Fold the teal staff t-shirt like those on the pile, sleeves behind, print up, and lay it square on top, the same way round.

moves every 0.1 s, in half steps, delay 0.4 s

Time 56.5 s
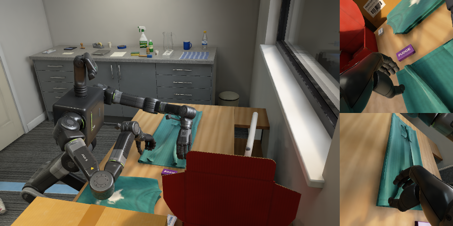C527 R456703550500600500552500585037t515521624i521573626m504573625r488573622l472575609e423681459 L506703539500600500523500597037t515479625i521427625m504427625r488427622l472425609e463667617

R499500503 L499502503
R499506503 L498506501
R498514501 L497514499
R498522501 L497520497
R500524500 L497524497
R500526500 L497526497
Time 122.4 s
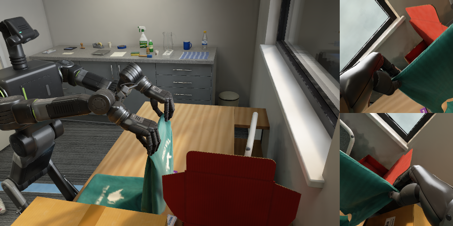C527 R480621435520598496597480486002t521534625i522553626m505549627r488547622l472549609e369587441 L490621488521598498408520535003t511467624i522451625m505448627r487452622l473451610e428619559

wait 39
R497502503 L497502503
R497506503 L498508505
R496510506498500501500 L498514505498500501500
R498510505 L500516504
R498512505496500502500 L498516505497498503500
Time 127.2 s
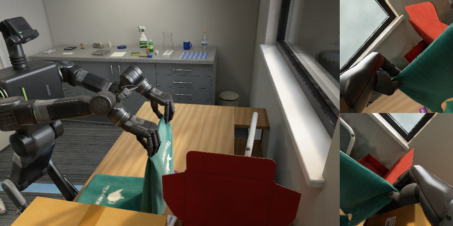C527 R480624435519598495597480487002t521534625i522553626m505549627r488547622l472549609e369588441 L490625488520598497408520534003t511467624i522451625m505448627r487452622l473451610e428622560

R495514504499500503500 L496518506
R495514504 L495518504
R495514504498500501500 L495516504499500503500
R495514503498500501500 L493516503
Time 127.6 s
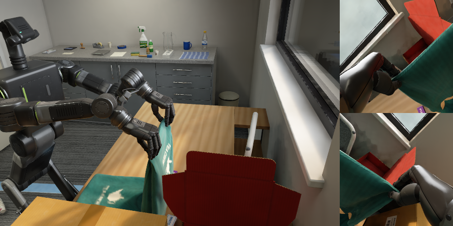C527 R480627436518598494597481487002t521534625i522553626m505549627r488547622l472549609e369589441 L490628489519598496408519534003t511467624i522451625m505448627r487452622l473451610e428624561

R495512503 L493516503498498501500
R491512504498498501500 L488514503
R485510505 L485510505
R478510506 L477510506500498500500
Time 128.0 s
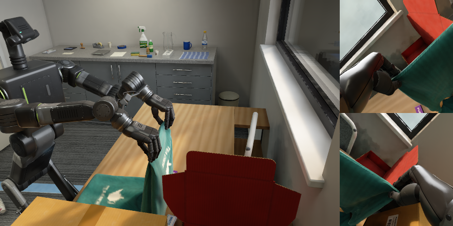C527 R480630436517598493598482487002t521534625i522553626m505549627r488547622l472549609e369590441 L490632489517598495407518533003t511467624i522451625m505448627r487452622l473451610e427627562

R476508505500498500500 L472510506
R472508506 L468510508
R469508505 L468510508500498500500
R470508507 L471508509
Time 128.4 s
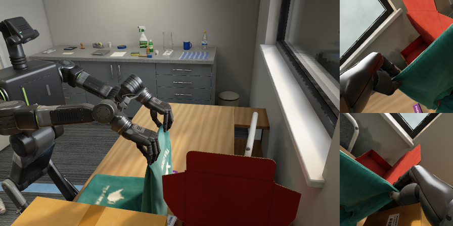C527 R478633437517598492598483488002t521534625i522553626m505549627r488547622l472549609e367591439 L487635490518598494407518532003t511467624i522451625m505448627r487452622l473451610e426630563

R472508506 L472508506
R472508506 L473508508
R472508506 L472508506
R472506506 L475508507e501506513
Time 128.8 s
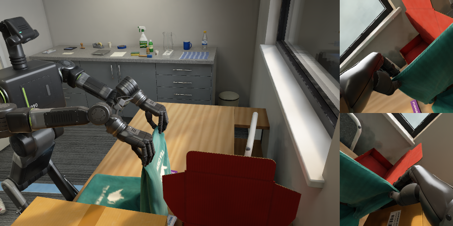C527 R473635438517598492598483489002t521534625i522553626m505549627r488547622l472549609e363591434 L482637491518598495407519531003t511467624i522451625m505448627r487452622l473451610e425634565

R474506505 L474506505e505502515
R474504505 L475504507e506498517
R474506505 L474504505e504500514
R476504505 L477504506
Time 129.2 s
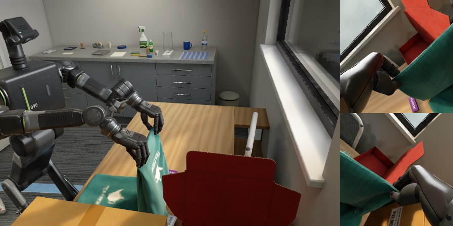C527 R468637439517598492598483489002t521534625i522553626m505549627r488547622l472549609e359591430 L477639492518598495407518531003t511467624i522451625m505448627r487452622l473451610e424637567

R478506504 L478506506
R480502505 L480504505
R482502504 L482502504
R488500503
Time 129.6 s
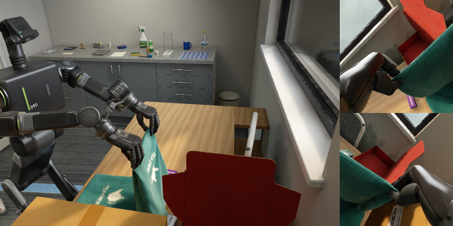C527 R464638439517598492598483489002t521534625i522553626m505549627r488547622l472549609e355591427 L473641492518598495407519531003t511467624i522451625m505448627r487452622l473451610e425637570

hold
L497498503
hold
hold
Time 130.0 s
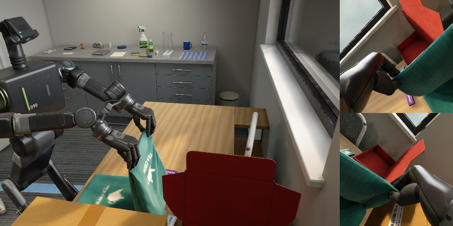C527 R461639439517598492598483489002t521534625i522553626m505549627r488547622l472549609e353591425 L470642493518598495407518531003t511467624i522451625m505448627r487452622l473451610e424639570

hold
hold
hold
hold
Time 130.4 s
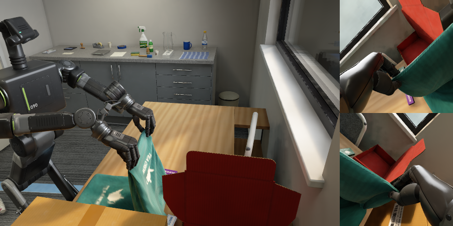C527 R461639440517598492598483489002t521534625i522553626m505549627r488547622l472549609e353591425 L469642493518598495407518531003t511467624i522451625m505448627r487452622l473451610e424639570

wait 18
R496496502
R491500504499498498500 L493502503498500501500
R485502505 L486504504
R478506506 L479508507
R476508505499500498500 L477508506
R474510505 L475512507
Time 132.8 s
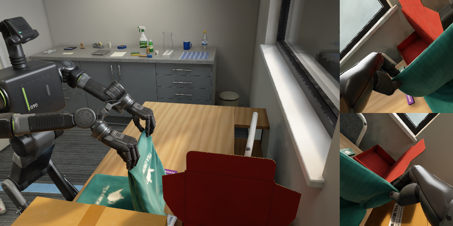C527 R460639440517598492598482489002t521534625i522553626m505549627r488547622l472549609e352591425 L469642493517598495407518531003t511467624i522451625m505448627r487452622l473451610e424639570

R472512506 L474512505
R469514505 L473512508501500497500
R468516508 L470514507
R468516506499502498500 L468514508
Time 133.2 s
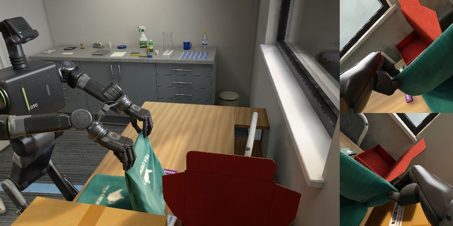C527 R457641441518598492598481490002t521534625i522553626m505549627r488547622l472549609e349591422 L465644494517598494407518531003t511467624i522451625m505448627r487452622l473451610e423642571

R468518508 L468516508
R466520507 L467518509500502500500
R465522510502500499500 L467520509
R464520508 L467522509
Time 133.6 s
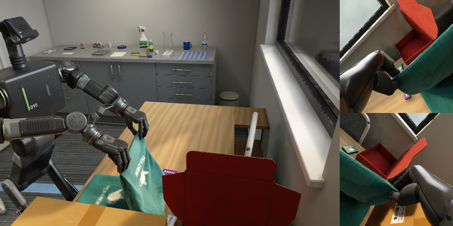C527 R451644441518598492598481490002t521534625i522553626m505549627r488547622l472549609e345593419 L460647494519598494407519531003t511467624i522451625m505448627r487452622l473451610e421645573

R464522508 L466522507
R464522508499500498500 L464522508501500497500
R464526508 L464524508
R464526508 L465524510e491516513
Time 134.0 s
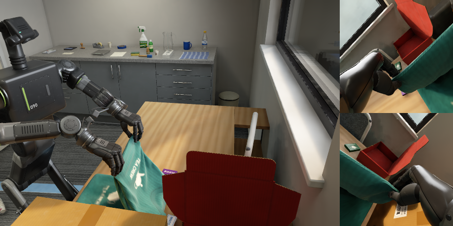C527 R445649443519598493597480489002t521534625i522553626m505549627r488547622l472549609e340595417 L454651496519598494407519532003t511467624i522451625m505448627r487452622l473451610e419649575

R462526509502502499500 L465526510
R462526509 L467526509500502500500
R464526508 L465528510
R466528507499500498500 L467526509501502497500
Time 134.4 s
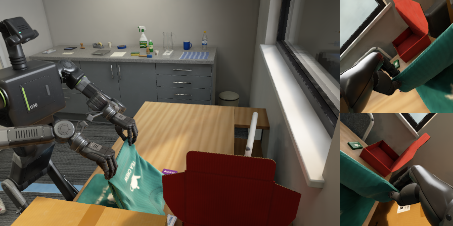C527 R439653443520598492597479489002t521534625i522553626m505549627r488547622l472549609e336597415 L449655496520598495408520532003t511467624i522451625m505448627r487452622l473451610e417652576

R466530507 L467528509
R464530508e474514492 L468528506
R466530507e477512493 L468528508
R467530509501502497500e478516495 L468528508499500498500
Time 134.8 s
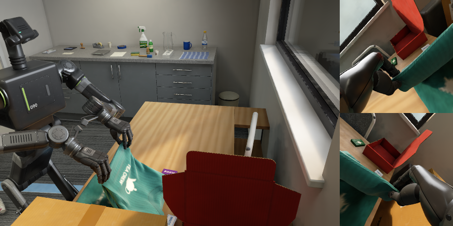C527 R432659445521598493597478488002t521534625i522553626m505549627r488547622l472549609e330601413 L441661498520598495408521533003t511467624i522451625m505448627r487452622l473451610e414656579

R468532508 L468530508
R470530507 L470530507
R472530506 L472530506
R472528506 L475528507501502497500
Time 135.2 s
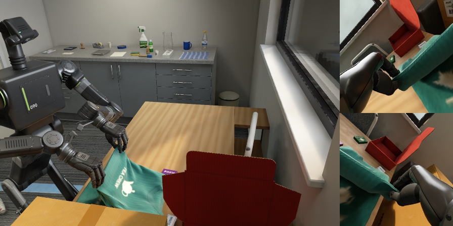C527 R425666446522597493597477488002t521534625i522553626m505549627r488547622l472549609e326604411 L436667499521598495408522534003t511467624i522451625m505448627r487452622l473451610e411660581

R472528506 L475526507
R475528507499500498500 L477524506
R477526506 L477526506
R478524506501502497500 L479524507
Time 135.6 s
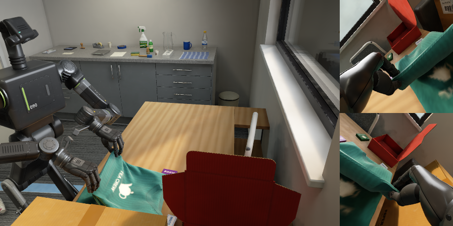C527 R420671446523597493596477487002t521534625i522553626m505549627r488547622l472549609e322608411 L430673499522597495409522534003t511467624i522451625m505448627r487452622l473451610e407663583

R480520505 L481522507
R481520507 L483518506499500498500e495504509
R485516505e485520500 L485516505
R488510503 L491510504
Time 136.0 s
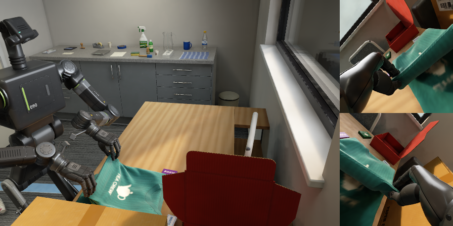C527 R416677447524597493596476486002t521534625i522553626m505549627r488547622l472549609e319612411 L426678500523597495409523535003t511467624i522451625m505448627r487452622l473451610e405665584

L497504503500500500500
hold
hold
hold
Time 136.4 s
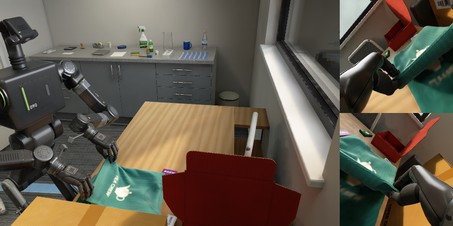C527 R413681448524597493596475486002t521534625i522553626m505549627r488547622l472549609e316615411 L424682500524597495409524535003t511467624i522451625m505448627r487452622l473451610e404666586

hold
R502498504
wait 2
R501498502 L502496504
hold
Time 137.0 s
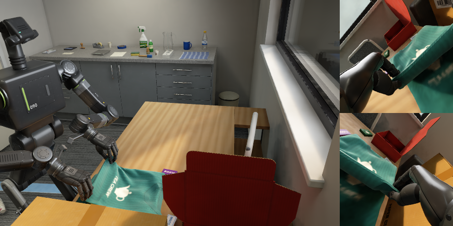C527 R413681448524597493596475486002t521534625i522553626m505549627r488547622l472549609e316615411 L424682500524597495409524535003t511467624i522451625m505448627r487452622l473451610e404666586

hold
L499498503
hold
hold
R495502504e488522503 L495502504
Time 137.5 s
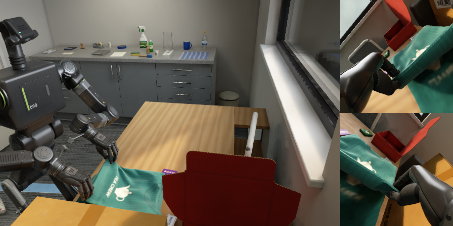C527 R413681448524597493596475486002t521534625i522553626m505549627r488547622l472549609e317615411 L424682500524597495409524535003t511467624i522451625m505448627r487452622l473451610e404666586

R493506503e478538506 L491506504501500497500
R489510505e469556510 L487512506
R488512503499500498500e466560513 L485514505
R487516506e460570518 L485516505
R486518502e455572523 L485516505
R485518505501498497500e457576531 L482518504
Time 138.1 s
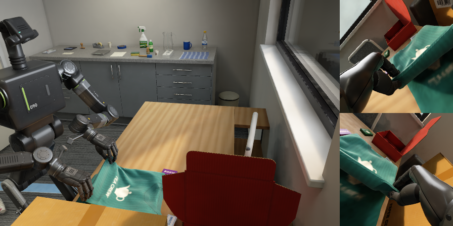C527 R412682448524597493596475486002t521534625i522553626m505549627r488547622l472549609e314621412 L423683501525597496410525535003t511467624i522451625m505448627r487452622l473451610e403666586

R484520503e455576536 L480518505499498498500
R483520506e456576542 L480520505
R482520504e457572546 L481520507
R482522504e460566547 L481520507
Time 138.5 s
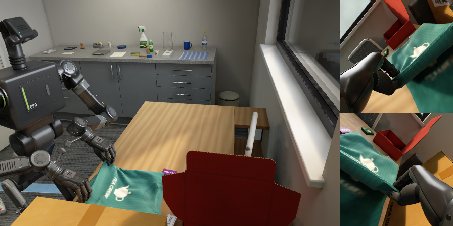C527 R410685448525597494596475486002t521534625i522553626m505549627r488547622l472549609e306634416 L420686501525597496410525535003t511467624i522451625m505448627r487452622l473451610e401668587

R482522504e461562549 L481520507500498500500
R484522503499498498500e464554547 L480520505
R484520503e468546546 L482520504501498497500
R484520503e471538542 L482520504
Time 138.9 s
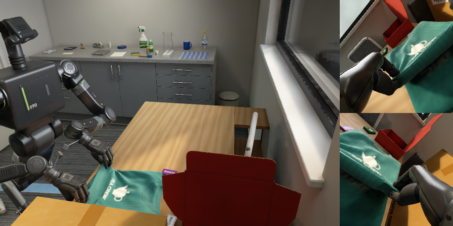C527 R406690449525597494596474487002t521534625i522553626m505549627r488547622l472549609e298648424 L416690502526597496410525534003t511467624i522451625m505448627r487452622l473451610e399670588

R485520505e474532539 L483520506
R486520504499500498500e477528535 L483518506
R488518503e479524532 L486516504
R488516503e479520527 L486514504
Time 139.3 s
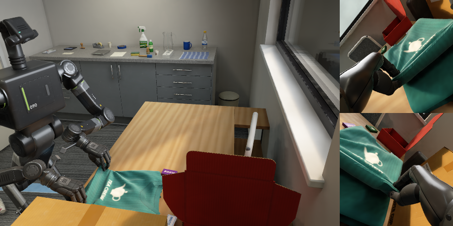C527 R403694449526596495596473488002t521534625i522553626m505549627r488547622l472549609e292657433 L413694502527596497409526533003t511467624i522451625m505448627r487452622l473451610e396671588

R488514503e482516524 L486514504500498500500
R488514503e483512521 L488514503
R492510502499500498500e486510517 L490512502
R493510503e489508514 L493510503499500498500
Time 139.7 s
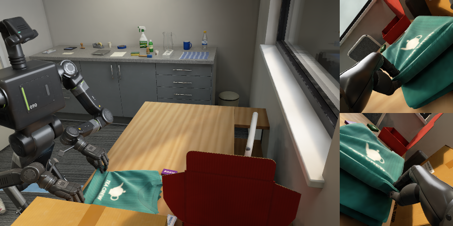C527 R400698449527596494595472488002t521534625i522553626m505549627r488547622l472549609e288661439 L410698503527596497409526533003t511467624i522451625m505448627r487452622l473451610e394672588

R495506503e492506510 L493508503
R496504502e494504507
Re497502503
hold
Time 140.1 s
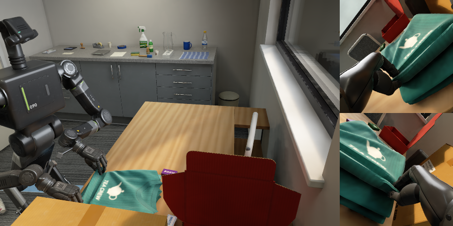C527 R399700450528596494595472488002t521534625i522553626m505549627r488547622l472549609e285663442 L408700503528596497409527532003t511468624i522451625m505448627r487452622l473451610e392673588

hold
R501500502501498502500t500542479l500501500 Lt509459481r501501500
R499500503t498529488i498485494m500497496r499508501l498507501 L499500503501500502500t507471488i498511494m500506495r500493501l499494501
R498498501502498504500t495501498i499507499m499519501r499520502l497518502 L496500502502500504500t505496498i500488501m499485500r499484501l497479502
R496498502t494482499i499523499m500525500r499529501l500530500 L496498502t504516501i500474501m499472501r499475500l499472500
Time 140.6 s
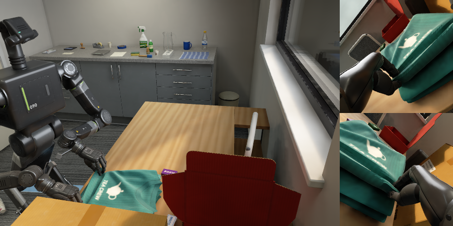C527 R398701450528596494595471488002t521534625i522553626m505549627r488547622l472549609e284664443 L407701503528596497410528533003t511468624i522451625m505448627r487452622l473451610e392673589

R496498502502500504500t494477500i499523499m500527500r500521500l502524499 L495498503502500504500t503523501i499476500m499478499r500474500l501479499
R495498503502500504500t497477500i499522498m500516498r501510498 L495496504500498504500t501522501i499478498m500482497r501485498
R493496503502500504500t499491500i500509499m500507499r501506498l502506499 L495498503500498504500t500508500i500491499r501493498l501493499
R493496503500500504500t500499500i500502500m500501499 L495496503500500504500i500497500m500498499
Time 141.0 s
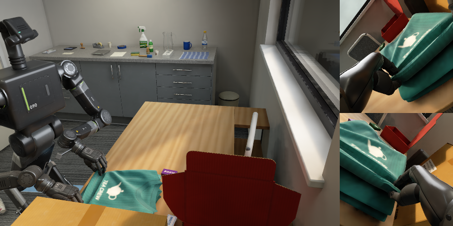C527 R398701450526596496596473488016t517532624i521561626m504564627r487565624l469567611e284663442 L406701503527596498409526533016t514468623i522439626m504435627r486436623l470433612e392674588

R491498504500500504500 L492498502500500504500t500498500
R493498503501500506500i500498500 L491496504501500506500i500501500m500503501
R491496504501500506500 L488498503
R490494502501500506500 L488496503501500506500
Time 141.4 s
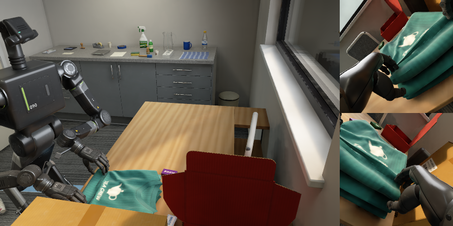C527 R396701450524597496596475488053t515512624i521581625m504580626r488578622l473582609e284662441 L405701503524597498408524532053t515487625i521419625m504418624r487420621l472419610e391674588

R488496503501500506500 L488498503501500506500
R486498504501500506500 L488496503501500506500
R485498505501500506500 L485496505503500505500
R480496505501498506500 L480496505501500506500
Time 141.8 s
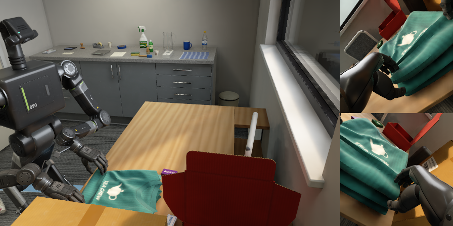C527 R394700450521598497597479488051t515514625i521579625m504580625r488579621l473582609e283661440 L403700504521598499408520533050t515486625i521421625m504421625r487420621l472418610e390674588

R478494506501498506500 L477498506502500508500
R477496506502500508500 L477498506502500508500
R475496507502500508500 L474496505502500508500
R474496505502500508500e485490496 L474496505502500508500
